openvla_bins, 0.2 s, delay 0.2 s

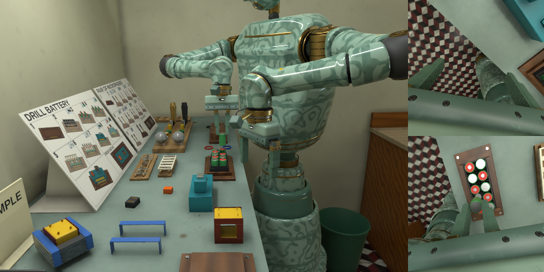R 63 -16 997, 2 100 5, -100 2 8, 21. L 141 76 767, 4 96 29, -47 -24 85, 110. Base. Camera 1198, -3 -96 -29

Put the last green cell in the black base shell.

128 129 128 128 128 128 0 128 128 128 128 128 128 255 128 128 128
